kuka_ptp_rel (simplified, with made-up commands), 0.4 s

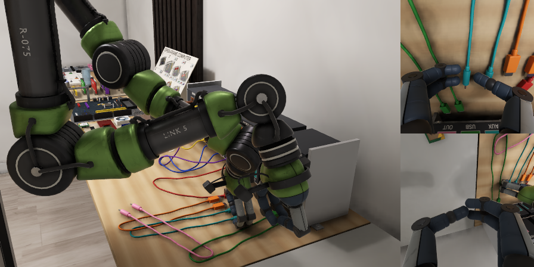R joints 24 -9 121 -19 -90 -115, 413 -362 925, 20 24 -95, -5 97 24, 0, tips 0 -6 126, 12 5 131, -12 6 131. L joints -50 36 34 -31 -96 -44, 462 -139 780, 5 -1 -100, 15 99 0, 20, tips 0 19 128, 12 -18 130, -12 -19 130. Torso joints 697. Base. Camera 53 -800 1305, 39 85 -36, 91 -42 0

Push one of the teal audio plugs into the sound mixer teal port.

R: SET_thumb({thumb_x 0.0, thumb_y 15.3, thumb_z -12.4})
R: SET_index({index_x 0.0, index_y -13.4, index_z -9.7})
R: SET_middle({middle_x 0.0, middle_y -14.2, middle_z -9.8})
L: GRIP(13.8)
L: SET_thumb({thumb_x 0.0, thumb_y -4.0, thumb_z -0.5})
L: SET_index({index_x 0.0, index_y 5.9, index_z -0.5})
L: SET_middle({middle_x 0.0, middle_y 5.7, middle_z -0.1})
